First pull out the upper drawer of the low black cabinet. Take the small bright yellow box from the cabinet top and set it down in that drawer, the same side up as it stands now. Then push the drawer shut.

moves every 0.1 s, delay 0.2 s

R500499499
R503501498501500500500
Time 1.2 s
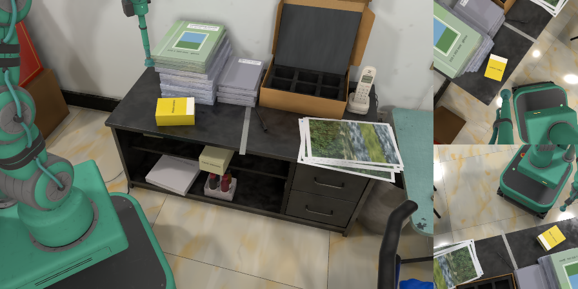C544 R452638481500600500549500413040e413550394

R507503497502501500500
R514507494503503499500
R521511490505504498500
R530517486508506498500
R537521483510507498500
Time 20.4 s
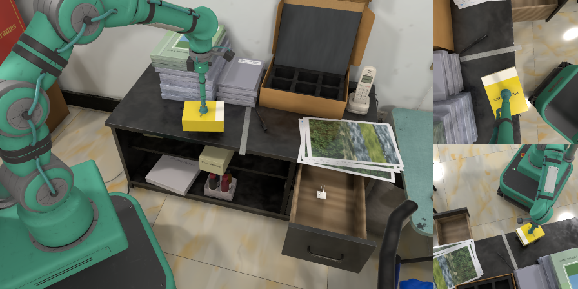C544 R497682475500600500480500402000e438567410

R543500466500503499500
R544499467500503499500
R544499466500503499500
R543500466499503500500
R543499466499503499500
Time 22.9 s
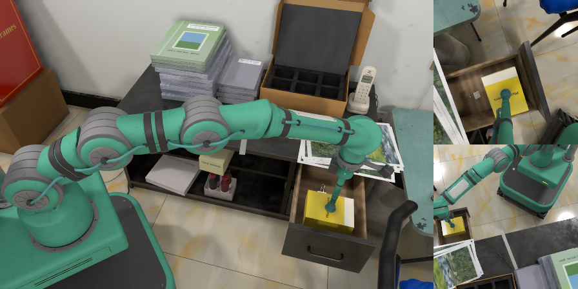C544 R589721401500600500459500409000e498623388

R500524500
R501516500
R501512500
R500508500500500500530
R500503500
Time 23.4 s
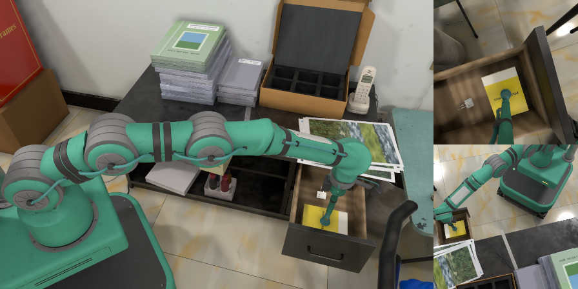C544 R590736401500600500459500409000e499631388

hold
hold
hold
hold
hold
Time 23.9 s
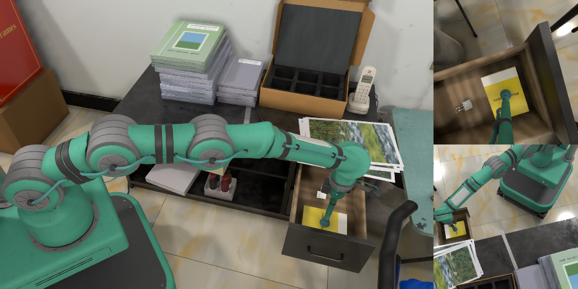C544 R590738401500600500459500409040e499631388

hold
hold
hold
R499498500
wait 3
R499494500501500500500
R498487499503500499500
R496477498507500498500
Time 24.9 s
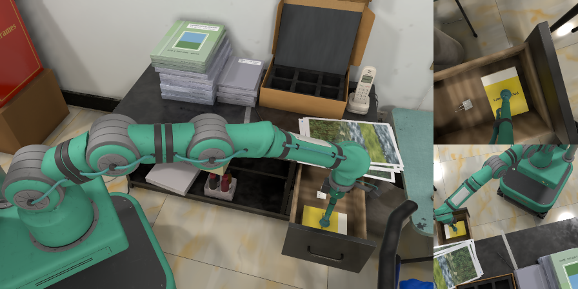C544 R589738401500600500459500409040e499631388

R492471497510500497500
R488469496511499497500
R484471494512499497500
R482472494513498497500
R480472493514498496500
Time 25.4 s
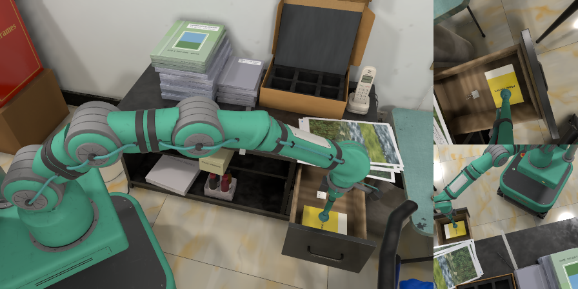C544 R584724399506598518460518410040e492610380

R478472491515498496500
R476472489516498496500
R475474487517498495500
R475478483518498495500
R476483480519498495500
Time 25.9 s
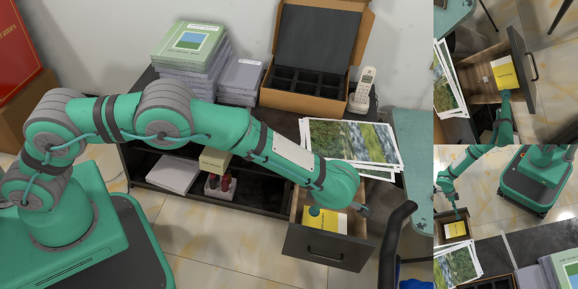C544 R572709394514588545466547418040e479593367

R479490477519498494500
R482496474518498494500
R486502475518498494500
R489507477519498493500
R492511480519498493500
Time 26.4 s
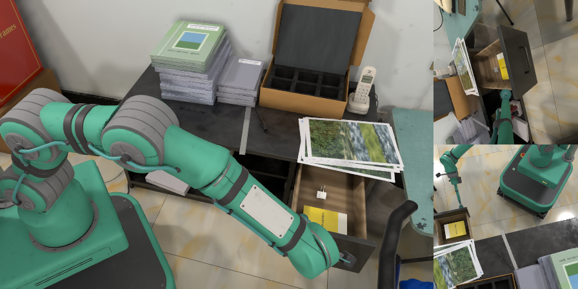C544 R562705381521566572475575438040e474595350

R495513483518499493500
R496516486518499493500
R498518487518499493500
R499518489518500493500
R500517493517500493500
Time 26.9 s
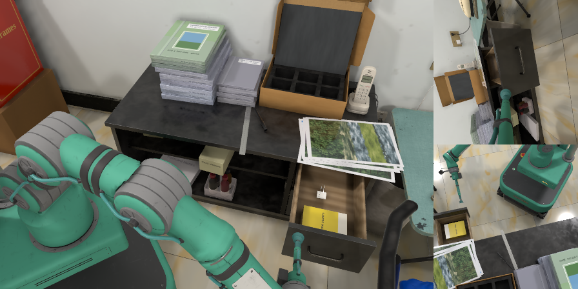C544 R559713372525535590488594467040e479619335

R501517496516500494500
R502515499514500495500
R502512503512501496500
R504506512508501497500
R505503519505501498500
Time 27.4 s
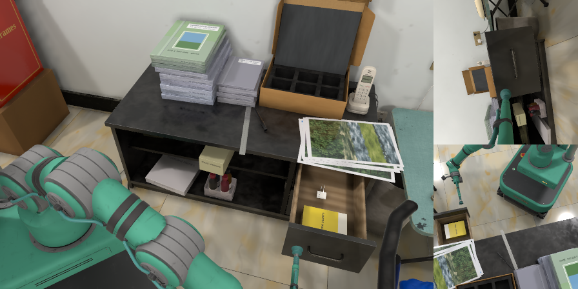C544 R560722370527506596498600495040e482647329

R506500523503501498500e500510514
R506500524e500506516
R506498522
R506498523
R508499528
